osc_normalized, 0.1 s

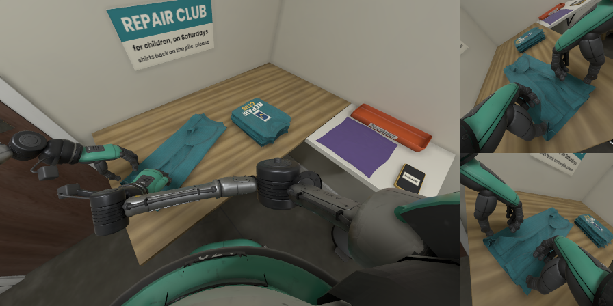R 336 202 66, 7 20 -98, 95 -32 0, 41, tips 15 19 124, 21 75 125, 4 75 125, -12 76 122, -27 78 109. L 415 297 67, -13 -9 -99, -55 83 -1, 42, tips 15 -18 125, 21 -75 125, 4 -76 125, -12 -76 121, -28 -78 109. Base. Head -9 49. Camera 110 -11 534, 58 -10 -81, -15 -99 1

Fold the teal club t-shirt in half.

[0.001, 0.000, -0.027, 0.000, 0.000, 0.000, 0.14, 0.000, 0.000, 0.000, 0.000, 0.000, 0.000, 0.000, 0.000, 0.000, 0.000, 0.000, 0.000, 0.000, 0.000, 0.000, 0.006, -0.007, -0.027, 0.000, 0.000, 0.000, 0.12, 0.000, 0.000, 0.000, 0.000, 0.000, 0.000, 0.000, 0.000, 0.000, 0.000, 0.000, 0.000, 0.000, 0.000, 0.000, 0.000, 0.000, 0.000, 0.000, 0.000]
